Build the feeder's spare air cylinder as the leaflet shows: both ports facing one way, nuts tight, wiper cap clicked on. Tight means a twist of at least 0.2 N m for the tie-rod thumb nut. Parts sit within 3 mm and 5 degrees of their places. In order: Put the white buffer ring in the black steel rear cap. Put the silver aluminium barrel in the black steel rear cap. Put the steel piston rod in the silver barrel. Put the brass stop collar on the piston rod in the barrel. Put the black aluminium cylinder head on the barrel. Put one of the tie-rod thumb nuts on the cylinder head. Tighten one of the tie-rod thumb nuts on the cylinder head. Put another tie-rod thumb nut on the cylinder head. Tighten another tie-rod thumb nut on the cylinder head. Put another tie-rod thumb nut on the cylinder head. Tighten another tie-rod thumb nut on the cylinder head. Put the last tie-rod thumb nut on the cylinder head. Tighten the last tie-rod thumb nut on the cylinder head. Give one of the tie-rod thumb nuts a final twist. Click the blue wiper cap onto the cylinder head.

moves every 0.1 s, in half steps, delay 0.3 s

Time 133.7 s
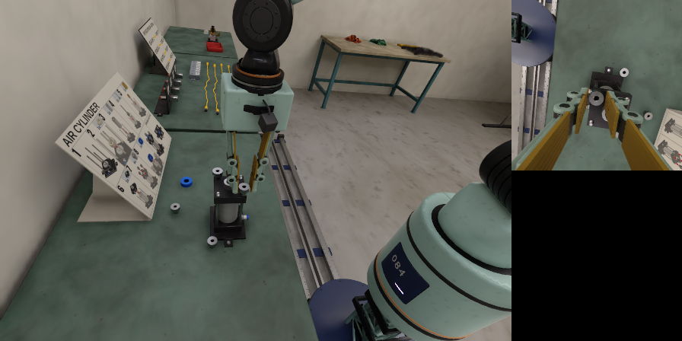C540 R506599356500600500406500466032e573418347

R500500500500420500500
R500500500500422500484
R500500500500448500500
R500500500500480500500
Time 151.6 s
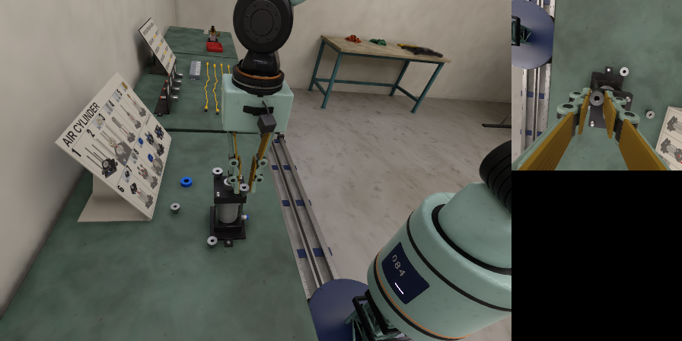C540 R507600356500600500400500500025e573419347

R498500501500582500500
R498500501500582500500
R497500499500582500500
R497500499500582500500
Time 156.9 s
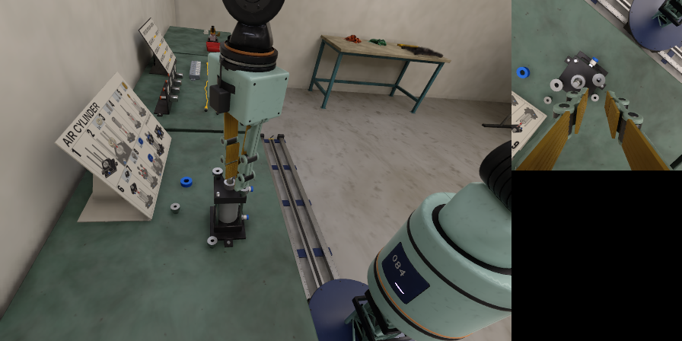C540 R498592349500600501573500431033e572419342

R484582485498428501500
R493594494497436503500
R498602501497462503500
R501598502499486503500
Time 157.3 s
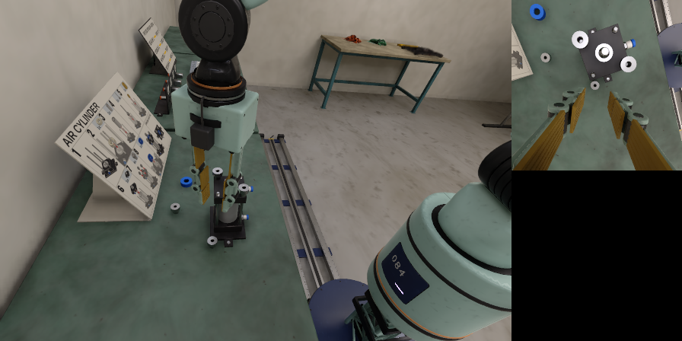C540 R490605342501600501598499482044e558427339

R502576499
R502548499
R503520501
hold
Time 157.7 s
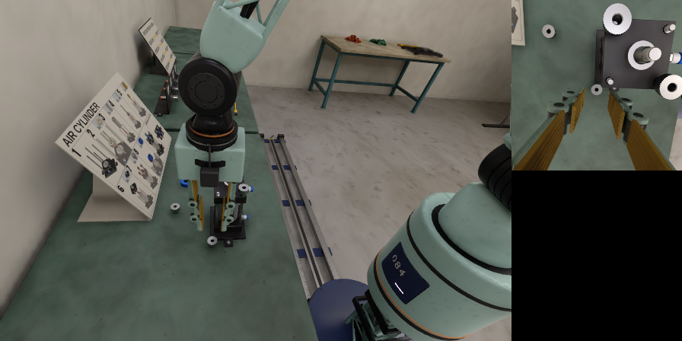C540 R489626342501600500600499507044e543438340

hold
hold
R500510500
R500520500
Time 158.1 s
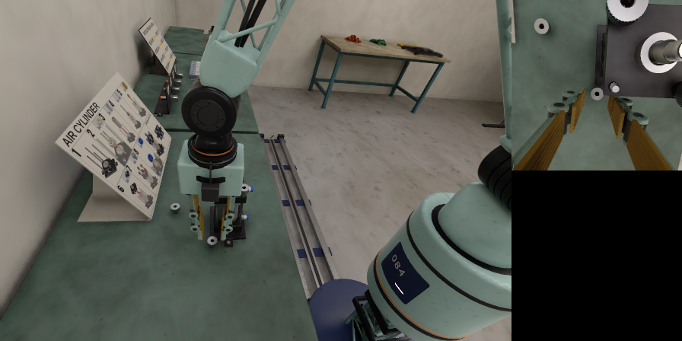C540 R490630342500600500600500506044e542439340

R500532500
R500534500
R500528500
R500520500
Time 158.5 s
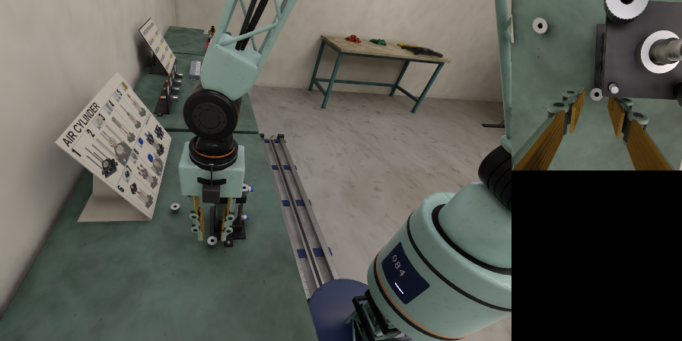C540 R489633342500600500600500506044e539442341

hold
hold
hold
R500500500500500500472
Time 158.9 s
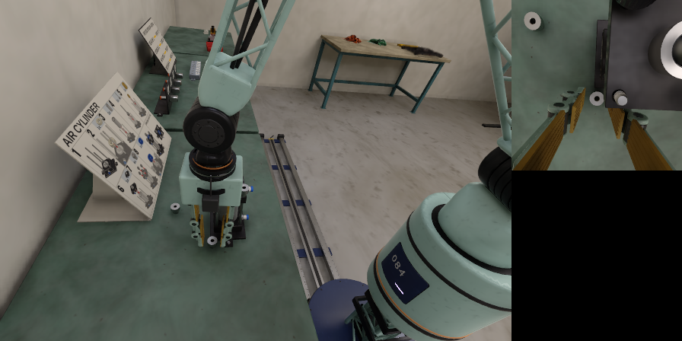C540 R490639342500600500600500506044e535445341

hold
hold
hold
hold
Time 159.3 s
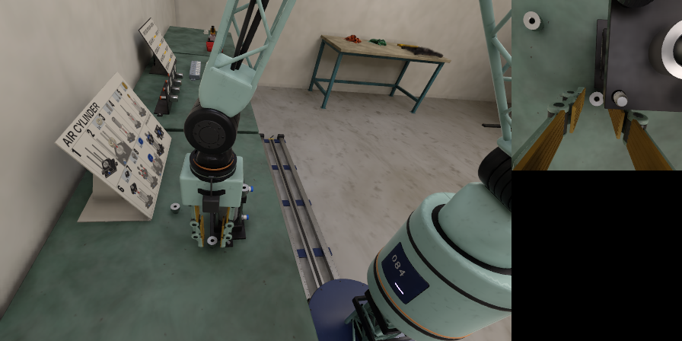C540 R490638342500600500600500506041e535445341

hold
hold
hold
R500484500
